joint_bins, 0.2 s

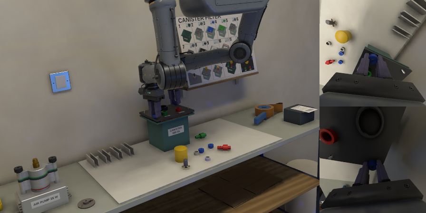R joints 12 -2 -41 76 28 -89 80, 436 -37 199, 5 -11 -99, 92 39 0, 24. L joints -14 3 -12 104 -29 -90 -33, 327 149 198, 0 0 -100, 96 28 0, 24. Torso joints 733. Base. Camera -977 865 651, 84 -48 -27, -52 -85 -9

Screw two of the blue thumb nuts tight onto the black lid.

135 119 128 114 163 122 175 38 132 125 136 124 90 128 77 39 128 128 128 128
